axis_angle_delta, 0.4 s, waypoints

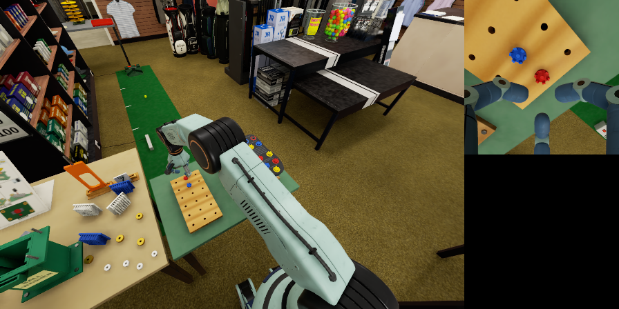R 590 241 76, -1 -1 -100, 91 41 -1, 33, tips 0 -25 133, 21 12 133, -21 13 133. Base. Camera 46 184 773, 62 -22 -76, -34 -94 0

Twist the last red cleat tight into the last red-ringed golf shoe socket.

position: -0.1 0.2 -2.8; rotation: 0.02 0.00 1.00 23.3; gripper: 3.3; thumb: 0.0 0.0 0.0; index: 0.0 -0.1 0.0; middle: 0.0 0.1 0.0
